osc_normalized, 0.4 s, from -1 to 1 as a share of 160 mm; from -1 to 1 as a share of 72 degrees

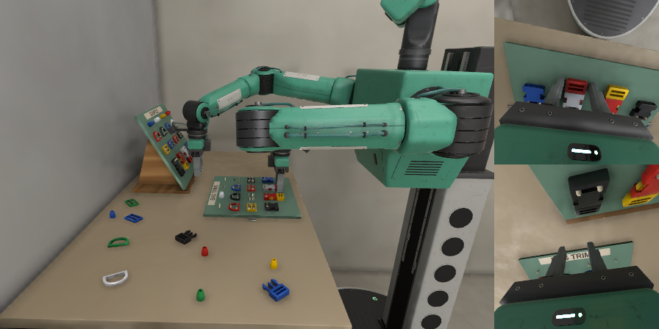R 665 -139 83, 0 1 -100, 0 -100 -1, 40. L 376 -158 24, 0 0 -100, 0 100 0, 46. Base. Camera 493 850 453, 0 -95 -33, -100 -1 2

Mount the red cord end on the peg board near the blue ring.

[0.002, 0.002, 0.001, 0.000, 0.000, 0.000, 0.28, -0.002, 0.005, 0.037, 0.000, 0.000, 0.000, 0.05, 0.000, 0.000, 0.000]
